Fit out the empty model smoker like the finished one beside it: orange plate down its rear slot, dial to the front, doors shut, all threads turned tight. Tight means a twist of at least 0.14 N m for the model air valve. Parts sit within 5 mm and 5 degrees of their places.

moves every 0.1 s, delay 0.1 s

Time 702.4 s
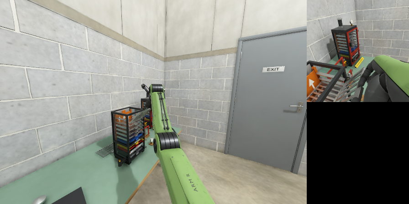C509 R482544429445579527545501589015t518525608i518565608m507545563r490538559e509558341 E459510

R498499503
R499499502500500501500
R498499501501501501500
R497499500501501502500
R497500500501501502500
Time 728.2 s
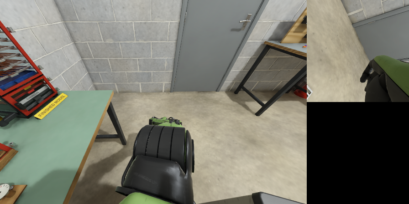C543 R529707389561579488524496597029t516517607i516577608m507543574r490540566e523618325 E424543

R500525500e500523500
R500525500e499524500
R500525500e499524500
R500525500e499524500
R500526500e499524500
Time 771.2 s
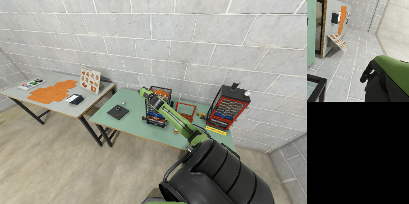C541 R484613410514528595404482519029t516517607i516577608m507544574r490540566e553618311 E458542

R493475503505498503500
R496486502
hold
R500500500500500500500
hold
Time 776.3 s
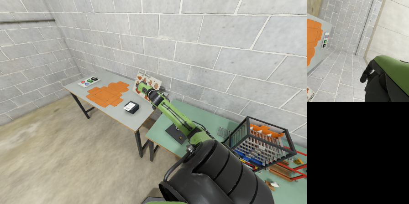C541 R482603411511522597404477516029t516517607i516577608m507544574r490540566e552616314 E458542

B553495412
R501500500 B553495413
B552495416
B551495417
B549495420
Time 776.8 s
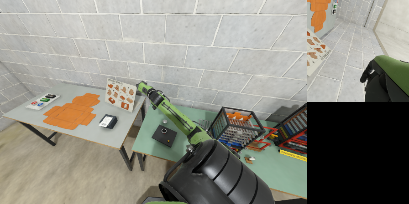C541 R482603411511522597404477516029t516517607i516577608m507544574r490540566e552616314 E458542

B547496425
B544496430
R500499500 B541496435
B537497440
B533497448
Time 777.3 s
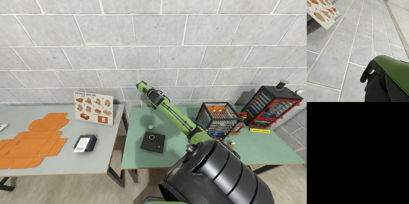C541 R482604411511522597404477516029t516517607i516577608m507544574r490540566e553616314 E458542

R499499499 B529498455
B524498462
B519498472
B514498478
R500499499 B509499487
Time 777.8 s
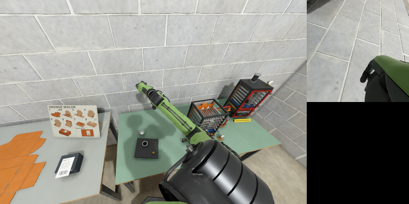C541 R482604411511522597404477516029t516517607i516577608m507544574r490540566e552616314 E458542

R499499499
hold
hold
hold
hold
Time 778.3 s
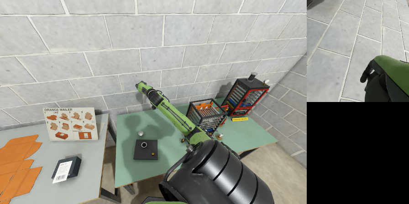C541 R481603411511522597404477516029t516517607i516577608m507544574r490540566e551617314 E458542

hold
hold
hold
hold
R500501500 B500500500
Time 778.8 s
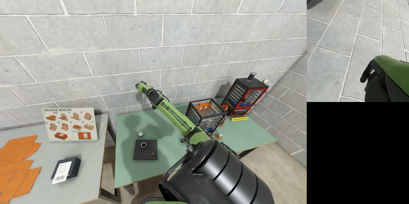C541 R481603411511522597404477516029t516517607i516577608m507544574r490540566e551617314 E458542

R500503500e500503500
R500507500e500507500
R500511500e500511500
R500514500e500515500
R500517499e500518500
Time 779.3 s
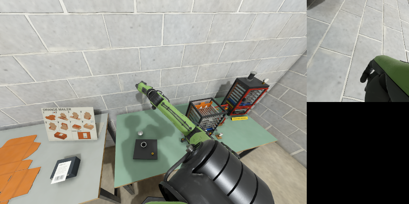C541 R481604411511522597404477516029t516517607i516577608m507544574r490540566e551617314 E458542

R500521499e500521500
R500524500e500523499
R500527500e500524499
R499527500e500524499
R500526499e500524499
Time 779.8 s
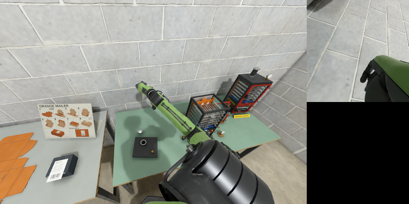C541 R481604411511522597404477516029t516517607i516577608m507544574r490540566e551617314 E458542

R500524499e500523500
R500524499e500524500
R500524500e500524500
R500525500e500524499
R500525500e500524500
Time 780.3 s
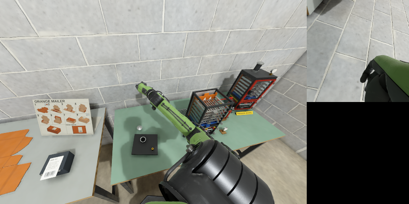C541 R481605411511523597404477516029t516517607i516577608m507544574r490540566e551617314 E458542

R500524499e500524499
R499524499e500524500
R499524499e500524500
R500523500e500523500
R500523500e500523500
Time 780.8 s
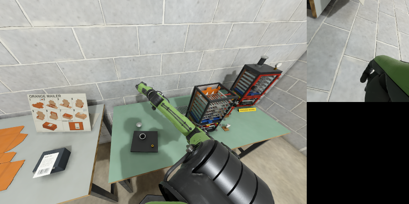C541 R481605411511523597404477516029t516517607i516577608m507544574r490540566e551617313 E458542

R500524500e500524500
R500525499e500524499
R500525499e500524499
R500525499e500524499
R500525500e500524500
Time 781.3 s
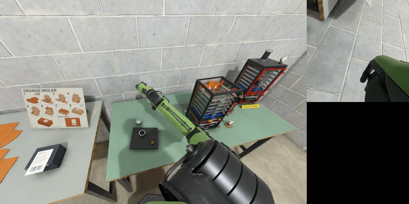C541 R481605411511523597404477516029t516517607i516577608m507544574r490540566e551617313 E458542

R500524500e500524500
R500523500e500524500
R500523499e500523500
R500524499e500524500
R500524500e500524500
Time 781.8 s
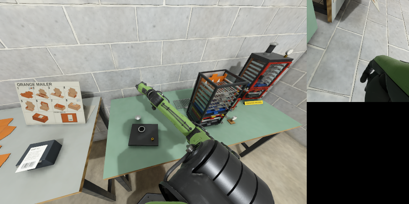C541 R481605411511523597404477516029t516517607i516577608m507544574r490540566e551617314 E458542

R500524500e499524500
R499525500e499524500
R499525499e500524499
R500524500e500524500
R500524500e501523500
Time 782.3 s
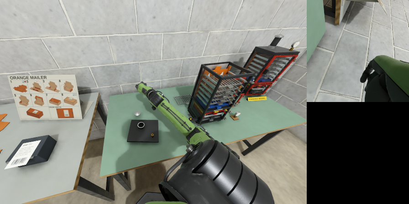C541 R481605411511523597404477516029t516517607i516577608m507544574r490540566e551617313 E458542

R500523500e500523500
R500522499e500523500
R500519499e500522501
R500516500e500519501
R500512500e500514501
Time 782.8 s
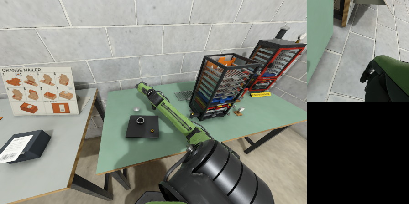C541 R481604411511523597404477516029t516517607i516577608m507544574r490540566e551617314 E458542

R500508500e500508500
Re500504500
hold
hold
R501501501499501500500
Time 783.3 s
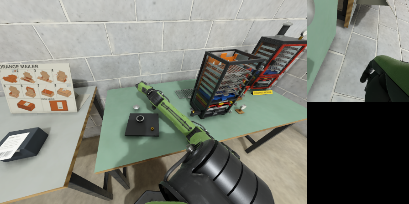C541 R481603411511522597404477516029t516517607i516577608m507544574r490540566e551617314 E458542

R508505508495504503500
R517510517490509506500
R529516526485515511500
R537519531481520515500
R544520531481524517500
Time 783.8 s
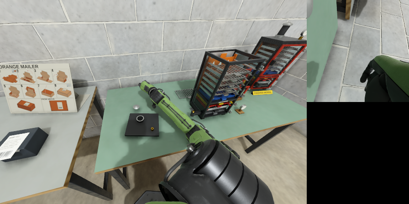C541 R488608417520536591409473530029t516517607i516577608m507544574r490540566e551615316 E458542

R547518528482526518500
R548516524483527519500
R548514520485528519500
R548511516487529519500
R549510512489530519500
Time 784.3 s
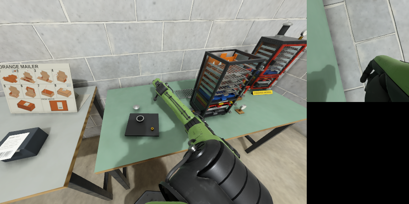C541 R512619430537570561444465575029t516517607i516577608m507544574r490540566e549608323 E458542

R548509508490530518500
R548508505492531518500
R546506501494532518500
R545505498495532517500
R544505495496533516500
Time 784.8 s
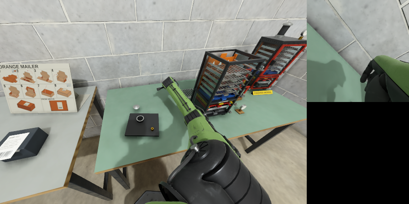C541 R536624432534590527503470595029t516517607i516577608m507544574r490540566e549601329 E458542

R543505492496533515500
R541503489497534514500
R539503487498534514500
R538503484499535512500
R537502482499535511500
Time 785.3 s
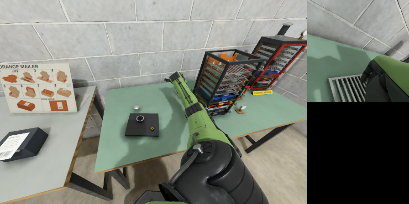C541 R556627428517598506563485576029t516517607i516577608m507544574r490540566e549593333 E458542

R533502480500534510500
R529501480500532508500
R522501483500525506500
R515500488499517504500
R507500493499509502500
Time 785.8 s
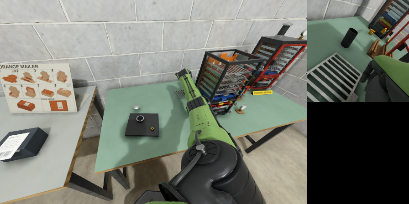C541 R572628419502600501595498530029t516517607i516577608m507544574r490540566e550586336 E458542

R503500496500504500500
hold
hold
hold
R500504499
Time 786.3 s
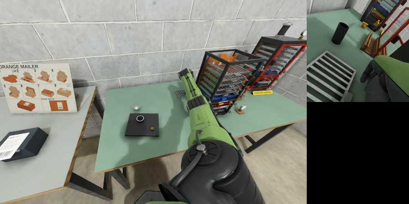C541 R574628417500600500598500522029t516517607i516577608m507544574r490540566e550585337 E458542

R500509498
R499514499500501500500
R499515501501500500500
R499516501501500500500
R499516501501500500500
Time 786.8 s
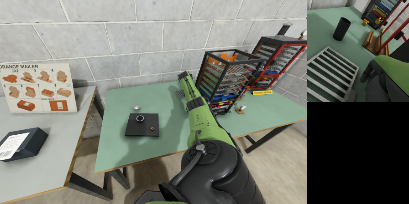C541 R574634417500600501598500522029t516517607i516577608m507544574r490540566e550587336 E458542

R499516501
R500514501502500500500e498505500
R500508500
R500501500
hold
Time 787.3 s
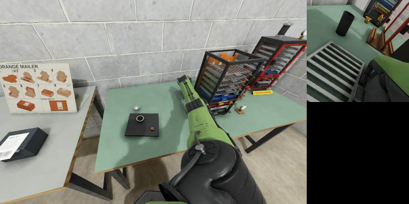C541 R574640417500600503598499522029t516517607i516577608m507544574r490540566e549589335 E458542

hold
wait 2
Rt501506500i501495500
hold
Ri500495500
Ri500495500
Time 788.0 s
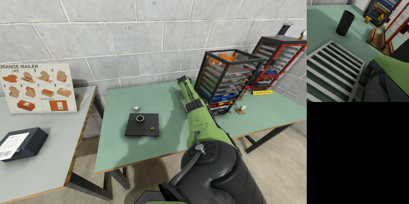C541 R573640417500600503598499522023t517521607i517573608m507544574r490540566e549589335 E458542

Ri500495500
Rt500499500i501495500
Rt499496500
Rt500506498i501494497m500500499r500501499
Rt501514495i502488494m500500497r500500497
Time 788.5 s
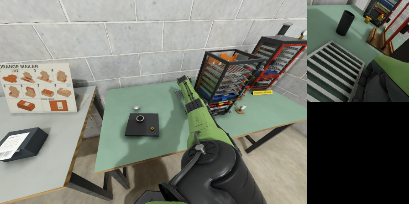C541 R573640417500600503598499522019t517521607i517567608m507544574r490540566e549589335 E458542

Rt502519493i503485492r500500497
Rt502517494m500500497r500500497
Rt502518493i503484492m500500497r500500497
Rt501517493m500500497r500500497
Rm500500497r500501497
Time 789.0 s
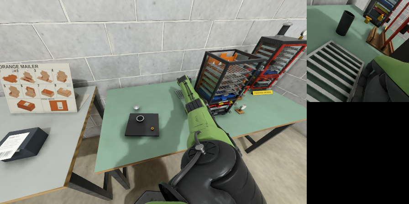C541 R573640417500600503598499522015t517525607i519565607m507544570r490540562e549589336 E458542

Rm500500497r500501497
hold
Rm500500497r500501498
Rr500497501
Rr500497501
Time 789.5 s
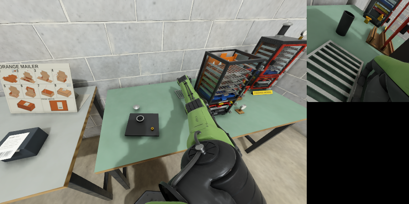C541 R573640417500600503598499522014t517526607i520566608m507544566r490541557e549589336 E458542

Rr500497501
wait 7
R500492502
R499484504501500501500
R499477505
R499476504502500501500
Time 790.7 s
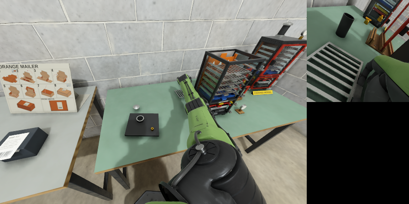C541 R573637418499600503598500522014t517526607i520566608m507544564r490538558e549588336 E458542

R499476505503500500500
R498477507504500501500
R498475510506500501500
R497472513508500502500
R497472514509500502500
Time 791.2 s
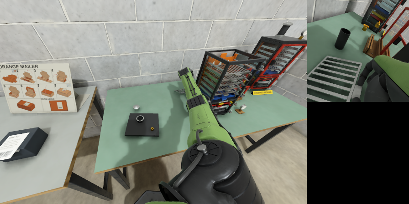C541 R572625422498600509598500522014t517526607i520566608m507544564r490538558e550584337 E458542

R497471513509500502500
R498469511509500502500
R498467509508500501500
R498470506506500501500
R499476503504500501500
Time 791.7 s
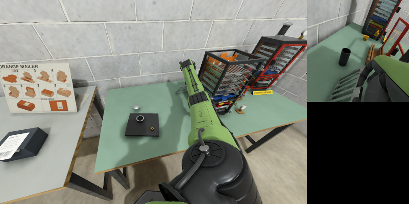C541 R571610428495597524598500522014t517526607i520566608m507544564r490538558e551580338 E458542

R500486502
R500495501501500500500
hold
hold
hold
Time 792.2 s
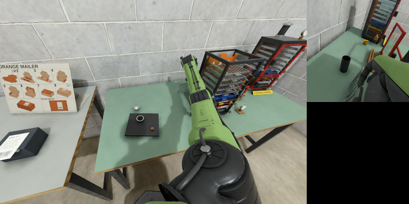C541 R571604429494596527598500522014t517526607i520566608m507544564r490538558e551578339 E458542

hold
R488496501500498501500
R476493503499495503500
R463488505499491505500
R456484506498489506500
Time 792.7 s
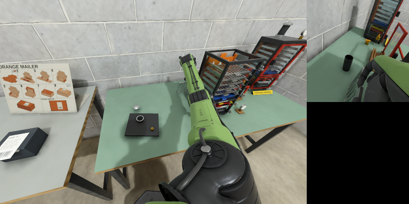C541 R566603430491596527597502525014t517526607i520566608m507544564r490538558e549578339 E458542

R451480506499488506500
R450478505500488506500
R451475503500487505500
R452473502500487505500
R453471501500487505500
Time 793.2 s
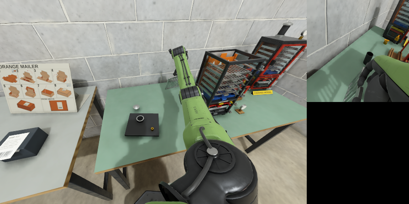C541 R542593432477595522589512544014t517526607i520566608m507544564r490538558e538575343 E458542

R454469500501487505500
R455467498501487504500
R456465496502487504500
R458463494502487503500
R459462493503487503500
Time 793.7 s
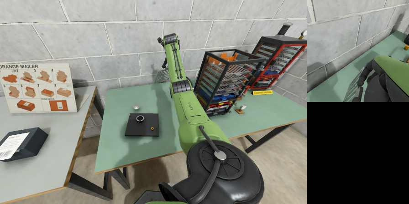C541 R518577431465592516576517563014t517526607i520566608m507544564r490538558e527568345 E458542

R461461492503487503500
R462460490503487503500
R464459488503487502500
R465458486504487502500
R467457485505487502500
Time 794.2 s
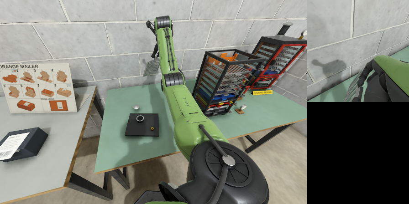C541 R498558427458590512558517580014t517526607i520566608m507544564r490538558e516559345 E458542

R468457483505487501500
R469456482505487501500
R471456480505488501500
R473455478506488501500
R474455477506488500500
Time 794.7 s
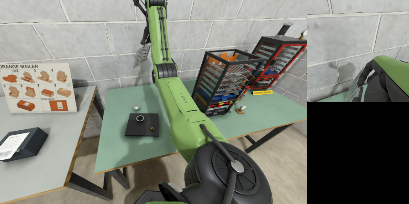C541 R482536418454588510538510592014t517526607i520566608m507544564r490538558e507548344 E458542

R476455475507488500500
R477455473507488500500
R479456471507488499500
R480456471507488499500
R482457470508489499500
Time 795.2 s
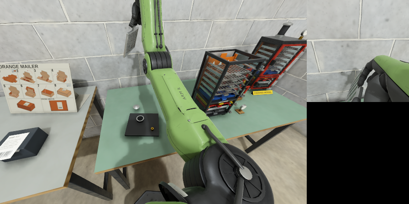C541 R470514404452587510518498598014t517526607i520566608m507544564r490538558e500536340 E458542

R485460470508490499500
R488467475506492499500
R492477482504494499500
R495488490
R498495497501499500500
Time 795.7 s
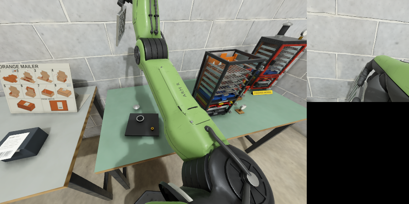C541 R464497392452587512502487599014t517526607i520566608m507544564r490538558e495526335 E458542

hold
R500499500
hold
B500500496
B500500489
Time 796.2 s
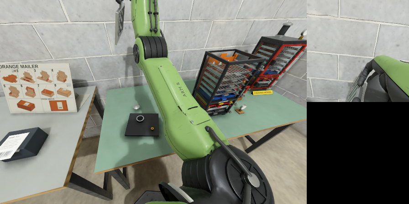C541 R463495391452587513501486599014t517526607i520566608m507544564r490538558e494525334 E458542

B500500480
B500500471
R502499500 B500500463
B500500455
B500500448
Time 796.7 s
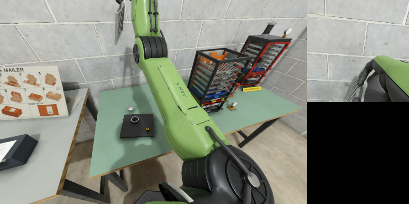C541 R463495391452587513501486599014t517526607i520566608m507544564r490538558e495525334 E458542

R501499500 B500500441
B500500435
B500500430
R501499499 B500500425
B500500420
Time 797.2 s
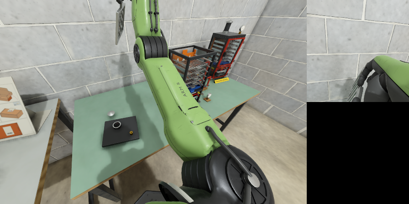C541 R464495391452587513501486599014t517526607i520566608m507544564r490538558e495525334 E458542

B500500417
B500500414
B500500412
B500500411
R501499499 B500500411
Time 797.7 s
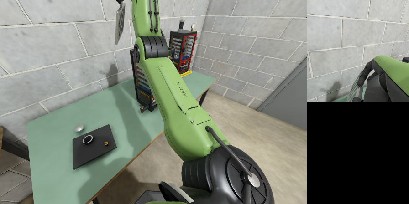C541 R464495391452587513501486599014t517526607i520566608m507544564r490538558e495525334 E458542

B500500412
B500500413
B500500416
B500500419
B500500423
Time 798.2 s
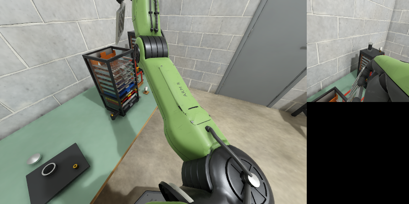C541 R464495391452587513501486599014t517526607i520566608m507544564r490538558e495525334 E458542

B500500428
B500500433
R499500499 B500500439
B500500446
B500500454
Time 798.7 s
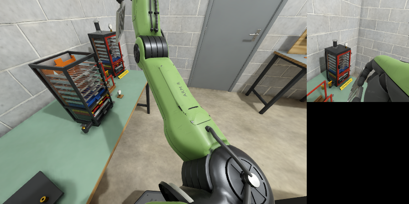C541 R464495391452587513501486599014t517526607i520566608m507544564r490538558e495525334 E458542

R499500500 B500500461
B500500469
R499500499 B500500477
B500500486
R498499499 B500500493
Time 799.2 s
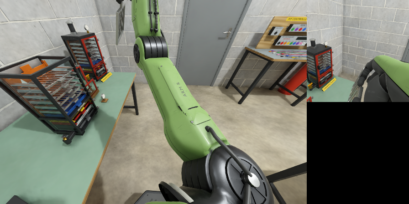C541 R464495391452587513501486599014t517526607i520566608m507544564r490538558e494525334 E458542

hold
hold
hold
hold
B496500500
